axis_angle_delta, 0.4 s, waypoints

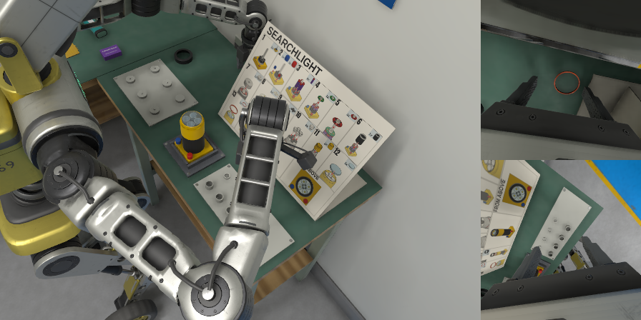R 353 -295 183, 0 0 -100, -62 -78 0, 80. L 597 122 31, 0 0 -100, 11 -99 0, 87. Base. Camera 89 -610 860, 32 46 -83, 87 -49 6

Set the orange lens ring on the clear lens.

right rotation: 0.07 0.13 0.99 0.9
left position: 0.1 -0.1 -1.7; rotation: 0.56 0.82 -0.15 0.2
base: 0.0 0.0 0.0
